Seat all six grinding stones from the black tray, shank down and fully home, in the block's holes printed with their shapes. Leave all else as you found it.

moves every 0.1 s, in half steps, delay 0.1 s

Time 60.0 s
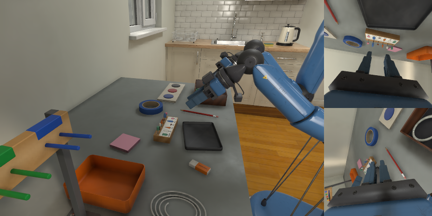C526 R549570446424565499556567550014e657581449 L526572407428567518475500403037e626575360

hold
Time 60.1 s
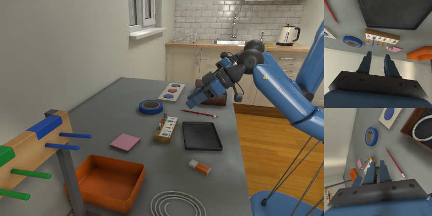C526 R549570446424565499556567550014e657581449 L526572407428567518475500403037e626575360

done
